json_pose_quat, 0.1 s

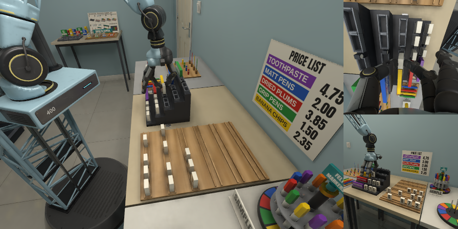R 501 278 157, 6 2 -100, -91 -41 -6, 9, tips 0 -17 175, 30 97 176, 0 15 178, -30 94 176. Base. Camera 748 -404 525, -23 76 -61, 96 27 -3
{"arm": {"position": [0.501, 0.278, 0.157], "rotation": [0.025, -0.839, 0.544, -0.019], "gripper": 0.009, "thumb": [0.000, -0.017, 0.175], "index": [0.030, 0.097, 0.176], "middle": [0.000, 0.015, 0.178], "ring": [-0.030, 0.094, 0.176]}, "base": [0.000, 0.000, 0.000]}

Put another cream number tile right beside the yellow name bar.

{"arm": {"position": [0.501, 0.278, 0.148], "rotation": [0.030, -0.839, 0.543, -0.025], "gripper": 0.000, "thumb": [0.000, -0.009, 0.172], "middle": [0.000, 0.001, 0.171]}}
